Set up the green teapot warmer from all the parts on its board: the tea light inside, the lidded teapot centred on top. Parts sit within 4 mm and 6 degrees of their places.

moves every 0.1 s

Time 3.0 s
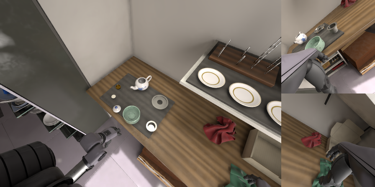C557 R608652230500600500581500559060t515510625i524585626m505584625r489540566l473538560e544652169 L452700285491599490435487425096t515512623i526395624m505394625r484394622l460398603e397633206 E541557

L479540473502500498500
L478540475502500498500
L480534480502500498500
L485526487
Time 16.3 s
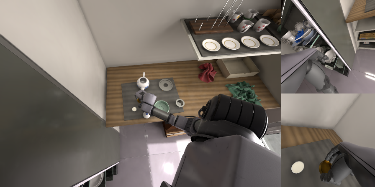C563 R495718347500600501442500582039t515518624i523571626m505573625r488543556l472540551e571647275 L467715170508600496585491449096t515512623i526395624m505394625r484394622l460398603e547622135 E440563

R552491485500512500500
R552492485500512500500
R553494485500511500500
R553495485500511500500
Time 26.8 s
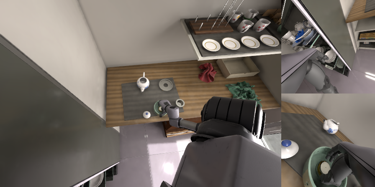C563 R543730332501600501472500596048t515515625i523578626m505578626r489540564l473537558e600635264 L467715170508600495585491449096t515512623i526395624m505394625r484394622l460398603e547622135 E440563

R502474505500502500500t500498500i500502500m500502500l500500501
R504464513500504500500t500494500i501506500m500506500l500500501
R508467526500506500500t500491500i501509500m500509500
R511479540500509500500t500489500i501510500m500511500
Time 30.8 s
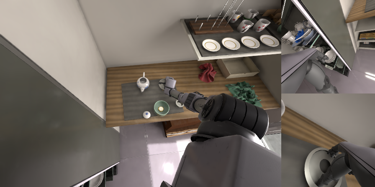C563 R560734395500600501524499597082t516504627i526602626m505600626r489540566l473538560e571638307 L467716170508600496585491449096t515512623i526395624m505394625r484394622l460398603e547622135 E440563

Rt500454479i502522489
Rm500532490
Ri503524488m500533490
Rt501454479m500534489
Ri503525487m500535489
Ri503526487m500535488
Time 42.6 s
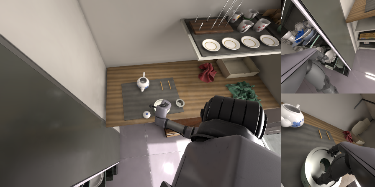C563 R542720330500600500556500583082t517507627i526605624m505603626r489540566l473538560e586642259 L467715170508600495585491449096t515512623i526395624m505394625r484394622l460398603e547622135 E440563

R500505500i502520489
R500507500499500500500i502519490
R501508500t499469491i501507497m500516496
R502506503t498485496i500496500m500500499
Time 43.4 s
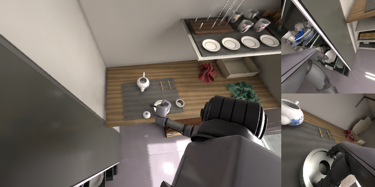C563 R544724332500600499556501583080t515499625i525593626m505595625r489540566l473538560e586643261 L467716170508600496585491449096t515512623i526395624m505394625r484394622l460398603e547622135 E440563

Rt501527499i500494502m500485499r500500497l500500497
R500499500t501530498i499489502m500485499
R500491500t500491499i500502498m500501500r500500501l500500501
R499481503499499501500t499483500i500505498m500503501r500500503
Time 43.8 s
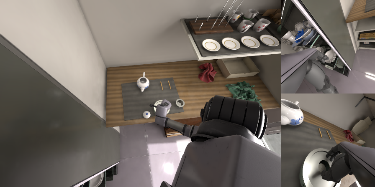C563 R544723332500600498556501583043t516525624i524587628m505581625r489540563l473538557e586642261 L467715170508600495585491449096t515512623i526395624m505394625r484394622l460398603e547622135 E440563

R492472512497497501500t499485500i500502498m500501501
R485468523494495502500t500502499i499494499m500493500
R477471533492492503500t500509499i499491499m500490499
R474478539491490503500t500511500i499490500m500489500
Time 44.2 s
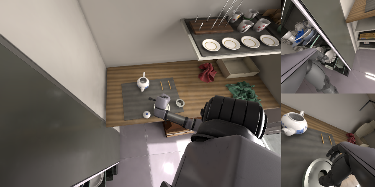C563 R538711340497600491550509586056t515512624i524586625m505579625r489540566l473538559e589641272 L467715170508600496585491449096t515512623i526395624m505394625r484394622l460398603e547622135 E440563

R471484541490489503500t500511500i499490500m500489500
R470486544489488504500t500510500i499489500m500494500
R470489543489488504500t500509500i499489500m500495500
R470491543489488504500t500503500i499490500m500497500
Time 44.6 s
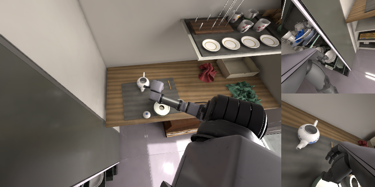C563 R526705357495597475534525591032t515524624i523573625m505569625r489540566l473538559e583639294 L467715170508600496585491449096t515512623i526395624m505394625r484394622l460398603e547622135 E440563

R469493544489488504500t500503500i500495500m500497500
R470495544489489504500t500503499m500498499
R470497543490489504500t501515496i500494498m500493497r500500498l500500498
R470500543492490503500t500500499i500499500m500499500r500500499l500500501
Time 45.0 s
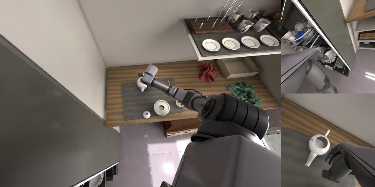C563 R513702375495591458517542589021t515530623i522567625m505565624r489540566l473538559e566636311 L467715170508600496585491449096t515512623i526395624m505394625r484394622l460398603e547622135 E440563

R473505538493492503500t500505499i500496499m500497500r500500499l500500499
R477509530495494502500t499493502i500502501m500504502r500500501l500500501
R486512519498496501500
R493513509500498500500
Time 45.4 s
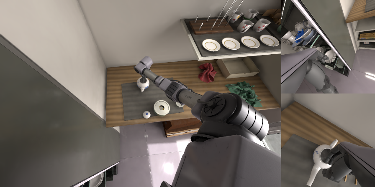C563 R504704388496587450507550586020t515530623i522565625m505565625r489540565l473538559e543630321 L467716170508600495585491449096t515512623i526395624m505394625r484394622l460398603e547622135 E440563

R499510502m500501500
hold
hold
R500500500500500500500
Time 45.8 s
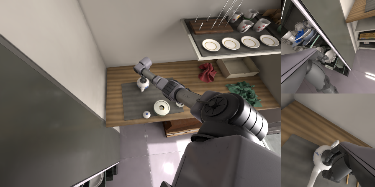C563 R503707389496587450506550587024t515527624i522566625m505567625r489540566l473538559e540630321 L467715170508600495585491449096t515512623i526395624m505394625r484394622l460398603e547622135 E440563

hold
R500500500
R500502500
R500509499
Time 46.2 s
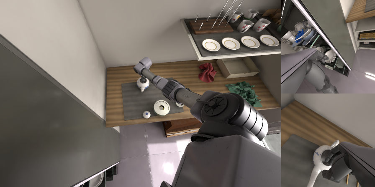C563 R503708389496587450506550586024t515527624i522566625m505567625r489540566l473538559e540630321 L467715170508600495585491449096t515512623i526395624m505394625r484394622l460398603e547622135 E440563

R500517499
R500522498
R500521498t500502500i500498500m500498500
R500518496t500505500i500495500m500495500
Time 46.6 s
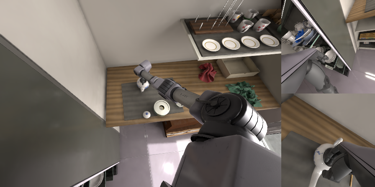C563 R503716388496586450506550586024t515528624i522566625m505566625r489540566l473538559e533627322 L467715170508600495585491449096t515512623i526395624m505394625r484394622l460398603e547622135 E440563

R500512495
R500507496t500504500i499495500m500495500
Rt500504500i499495500m500495500
Rt500504500i499495500m500495500
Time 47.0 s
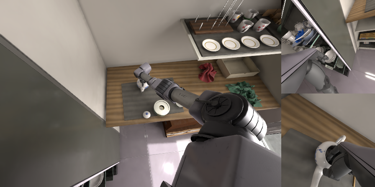C563 R503719387496587450506550586013t515532624i522561626m505561625r489540566l473538559e531627322 L467715170508600495585491449096t515512623i526395624m505394625r484394622l460398603e547622135 E440563

Rt500504500i499494500m500495500
Rt500504500i499494500m500495500
Rt500504500i499494500m500495500
Rt500504500i500499499m500495499
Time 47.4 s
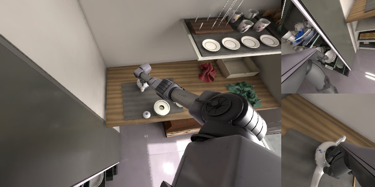C563 R503719387496587450506550586003t515537625i521555626m505555626r489540566l473538559e531627322 L467715170508600495585491449096t515512623i526395624m505394625r484394622l460398603e547622135 E440563

Rt501506498i500495498m500497498
R500499500t503519492i499489495m500492495r500500498l500500498
R500496501t504530485i499482492m500486491r500500497
R501491500t505532483i498480491m500484490l500500497
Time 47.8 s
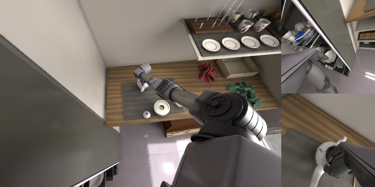C563 R503719387496587450506550586000t515540623i521554626m505554625r489540564l473538558e532628321 L467715170508600495585491449096t515512623i526395624m505394625r484394622l460398603e547622135 E440563

R503483498t505530484m500483490r500500497
R506478493i498479491r500500497l500500498
R511476484l500500498
R516475475i498479490r500500497l500500498
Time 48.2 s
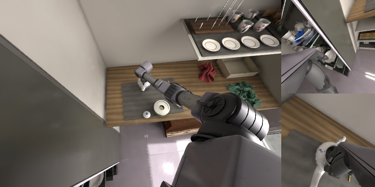C563 R505711383497587451506549587000t514541623i521554626m505554625r489540561l473538555e546634317 L467715170508600496585491449096t515512623i526395624m505394625r484394622l460398603e547622135 E440563

R522477467
R525479462r500501497l500501498
R527483458
R527485457
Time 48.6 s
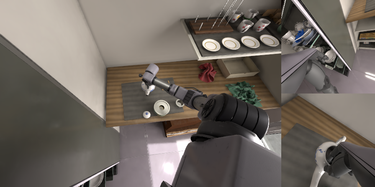C563 R515703368497587451506549587000t514540623i521553626m505553625r488541558l473538553e572635310 L467715170508600496585491449096t515512623i526395624m505394625r484394622l460398603e547622135 E440563

R528487456r500501499l500501498
R527489457
R528490457
R528491456r500501499l500501499
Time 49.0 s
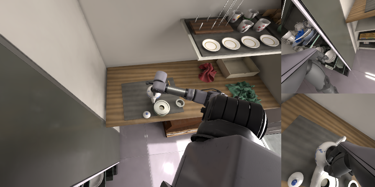C563 R525698351497587451506549587000t514540623i521553626m505553625r488542557l472539551e595627305 L467715170508600496585491449096t515512623i526395624m505394625r484394622l460398603e547622135 E440563

R528493457
R528496457
R527501459
R522505464
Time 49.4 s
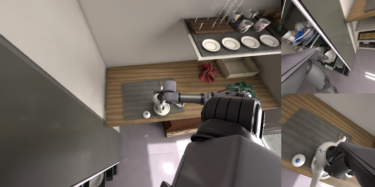C563 R538697330497587451506550587000t514540623i521553626m505553625r488543556l472540551e611617300 L467715170508600496585491449096t515512623i526395624m505394625r484394622l460398603e547622135 E440563

R515510476
R508512487
R503508496
hold
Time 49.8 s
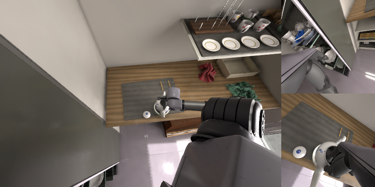C563 R542701323496587450506550586000t514540623i521553626m505553625r488543556l472540551e613618291 L467715170508600495585491449096t515512623i526395624m505394625r484394622l460398603e547622135 E440563

hold
hold
R499507499
R499514499
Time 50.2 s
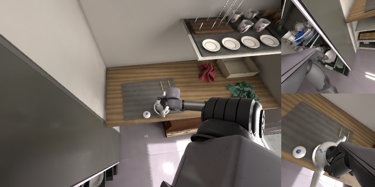C563 R542702323497587450506550586000t514540623i521553626m505553625r488543556l472540551e613620290 L467716170508600496585491449096t515512623i526395624m505394625r484394622l460398603e547622135 E440563

R499515499
R500510501
R500505501501500500500
hold
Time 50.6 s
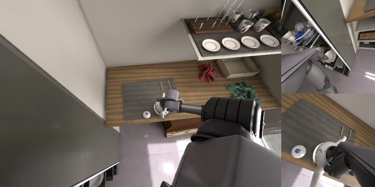C563 R542707323496587450506550586000t514540623i521553626m505553625r488543556l472540551e610624285 L467715170508600495585491449096t515512623i526395624m505394625r484394622l460398603e547622135 E440563

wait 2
R500500500t503516494i499490496m500492496
Rt500501500i500499500m500499500
Rt500499500i500501500m500501500
hold
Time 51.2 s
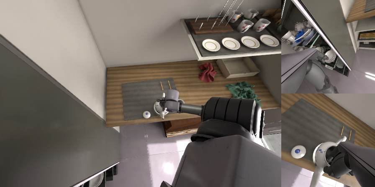C563 R542707323496587450506550587002t514538624i521555626m505555626r488543556l472540551e610624285 L467716170508600495585491449096t515512623i526395624m505394625r484394622l460398603e547622135 E440563

Rt500500499i500501499m500501499
Rm500501499
Rt500496500i500505500m500505500
Rt501491500i501511499m500509500r500498505l500499504
Rt501489501i501510500m500509501r500499505l501497505
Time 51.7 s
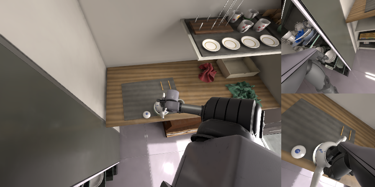C563 R542707323496587451506550587011t514534624i522560625m505560625r488542557l472540551e610624285 L467716170508600495585491449096t515512623i526395624m505394625r484394622l460398603e547622135 E440563

Rt501494501i501506500m500506500r500500506l501498506
Rr500499505l500499505
Rr500499504
R500498501r500499503l500500502
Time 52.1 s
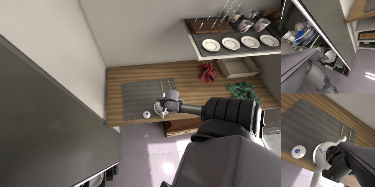C563 R542707323496587451506550587023t515528624i522566625m505565625r489541564l473538558e610625285 L467715170508600495585491449096t515512623i526395624m505394625r484394622l460398603e547622135 E440563

R501495503l500500501
R501485505
R501472505
R503464504501501500500t500497500i500503500m500504500
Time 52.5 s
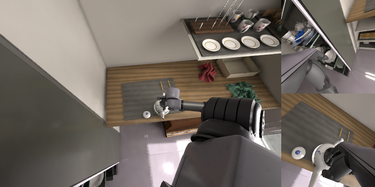C563 R542701324496587451506549587023t515528625i522566625m505566625r489541565l473538559e613618292 L467715170508600496585491449096t515512623i526395624m505394625r484394622l460398603e547622135 E440563

R508463504503503499500t500493500i501507500m500507500
R516473506505505498500t500490500i501510500m500510500
R527491511507508498500t500489500i501511500m500511500
R535506514509511497500t500489500i501511500m500511500
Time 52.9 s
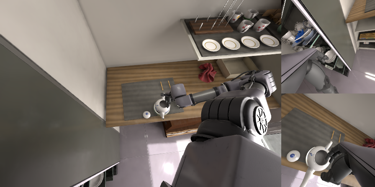C563 R549690327495591458513542590042t515519625i523576625m505576625r489541565l473538559e618592313 L467716170508600496585491449096t515512623i526395624m505394625r484394622l460398603e547622135 E440563

R537514515511512496500t500488500i501511500m500511500
R535519513512513496500t500488500i501511500m500511500
R533521512513513496500t500488500i501511500m500511500
R532521512513513495500t500489500i501511500m500511500
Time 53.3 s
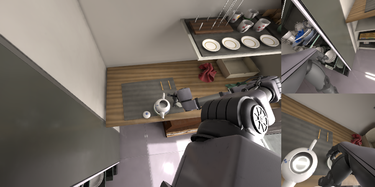C563 R564697334494596474532526591070t515504625i524590626m505590625r489541565l473538559e623597301 L467715170508600495585491449096t515512623i526395624m505394625r484394622l460398603e547622135 E440563

R532522513513513495500t500490500i501509500m500510500
R533524513513513496500
R535528513513513496500
R532528512511511496500
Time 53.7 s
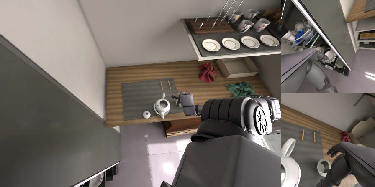C563 R578708340497600493550507586090t515494625i525599625m505599625r489541565l473538559e622609286 L467716170508600495585491449096t515512623i526395624m505394625r484394622l460398603e547622135 E440563

R522523509507507497500
R514515506504504498500
R506507502
hold
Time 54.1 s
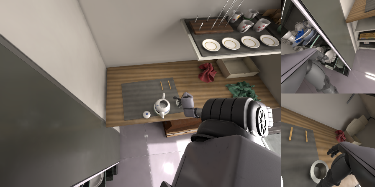C563 R585714343500600500556500583090t515494625i525599625m505599625r489541565l473538559e620614281 L467715170508600495585491449096t515512623i526395624m505394625r484394622l460398603e547622135 E440563

hold
hold
R500507500
R500515501
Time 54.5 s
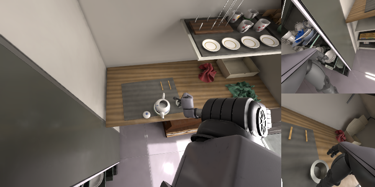C563 R585716343500600500556500583090t515494625i525599625m505599625r489541565l473538559e619615281 L467716170508600495585491449096t515512623i526395624m505394625r484394622l460398603e547622135 E440563

R499521500
R500523500
R500519500
R500513500
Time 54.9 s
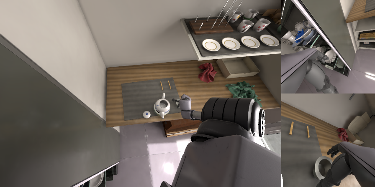C563 R585725343500600500556500583090t515494625i525599625m505599625r489541565l473538559e614623277 L467715170508600495585491449096t515512623i526395624m505394625r484394622l460398603e547622135 E440563

hold
hold
R500500500
Rt500502500i500497500m500496500
Rt500506500i500495500m500495500
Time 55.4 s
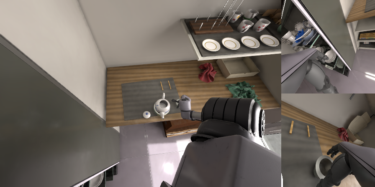C563 R585726343500600500556500583087t515496625i525597626m505597625r489541565l473538559e613624276 L467715170508600495585491449096t515512623i526395624m505394625r484394622l460398603e547622135 E440563

Rt500509500m500495500
Rt500503500i500496500m500495500
Rt500503499i500496500m500495500
Rt500499500i500499500m500499500
Rt500505500i500498500m500498500r500500499l500500499
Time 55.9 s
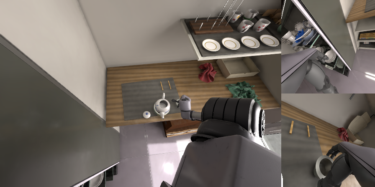C563 R585726343500600500556500583074t515502625i525591626m505591625r489541565l473538559e613624276 L467715170508600495585491449096t515512623i526395624m505394625r484394622l460398603e547622135 E440563

Rt500508500i500497500m500496500r500500497l500500497
Rt500508500
Ri500496500r500500497
Rt500507500i500496500m500495500r500500497l500500498
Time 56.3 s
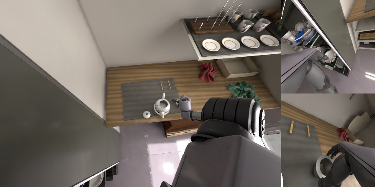C563 R585726343500600500556500583071t515504624i524590625m505591625r489541562l473538556e612624276 L467715170508600495585491449096t515512623i526395624m505394625r484394622l460398603e547622135 E440563

Rl500500498
Rr500500497l500500498
R500495500t501506500r500501498l500501498
R500487500t501505500i500498500m500497500
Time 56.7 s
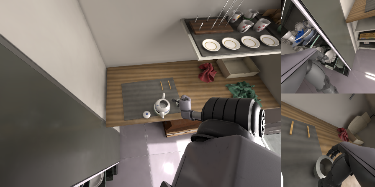C563 R585724343500600500556500583071t515504624i524589625m505590625r488541559l473538554e613623277 L467715170508600495585491449096t515512623i526395624m505394625r484394622l460398603e547622135 E440563

R501474501t501504500i500499500r500501500l500501500
R501461501t500503500m500498500r500500502l500500501
R498453500l500500502
R492451498500499500500t500502501i500500501m500499500r500499503
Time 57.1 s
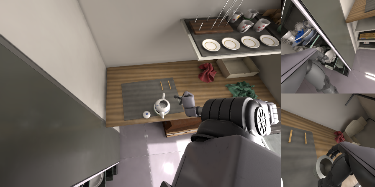C563 R584707343500600500556500583072t515503624i524590625m505590625r488541560l473539555e622610284 L467716170508600496585491449096t515512623i526395624m505394625r484394622l460398603e547622135 E440563

R483455495500497500500l500499502
R472461493499496500500t500502500r500499502l500499502
R462466491499495500500t500507500i500497500m500497500
R457472490500494500500t500508500i500496500m500496500r500501499l500501499
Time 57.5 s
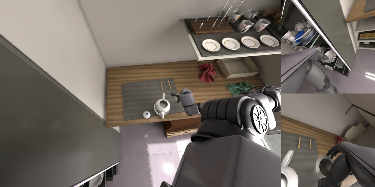C563 R572691340500600500550500586072t515504624i524590626m505591625r489540563l473538557e625599294 L467716170508600496585491449096t515512623i526395624m505394625r484394622l460398603e547622135 E440563

R453475488500494500500t500508500r500501497l500500498
R453479488500495500500l500500498
R452485488500495500500r500501497l500500498
R452492488500495500500l500501498
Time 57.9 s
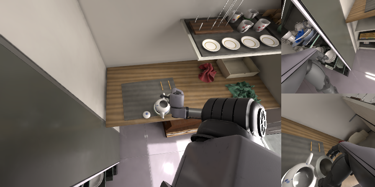C563 R552683335500600500543500590071t515504624i524590626m505590626r488542559l473538554e617618280 L467715170507600495585491449096t515512623i526395624m505394625r484394622l460398603e547622135 E440563

R462501490500496500500r500501498
R477510495
R490512498
R497506499
